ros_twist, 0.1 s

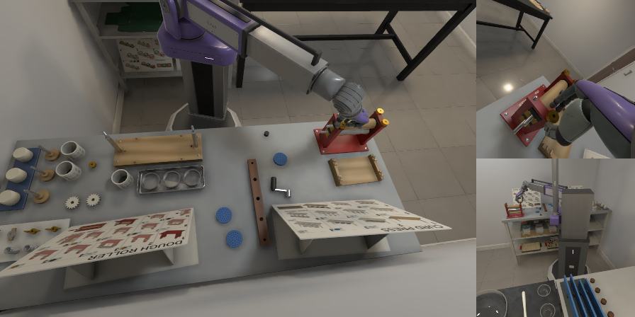R 389 676 1037, 0 0 -100, -50 87 0, 29, tips 15 26 122, 24 69 123, 7 70 123, -8 31 78, -18 32 70. Base. Camera 933 317 1705, -44 -1 -90, -16 98 7

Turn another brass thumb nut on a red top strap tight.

twist: {linear: {x: 0.000, y: -0.006, z: -0.001}, angular: {x: 0.00, y: 0.00, z: 0.49}}
gripper: {position: 0.018}
thumb: {thumb_x: 0.000, thumb_y: 0.013, thumb_z: -0.004}
index: {index_x: 0.000, index_y: -0.015, index_z: 0.000}
middle: {middle_x: 0.000, middle_y: -0.011, middle_z: 0.000}
ring: {ring_x: 0.000, ring_y: 0.000, ring_z: 0.000}
little: {little_x: 0.000, little_y: 0.000, little_z: 0.000}
cmd_vel: {linear: {x: 0.000, y: 0.000}, angular: {z: 0.00}}
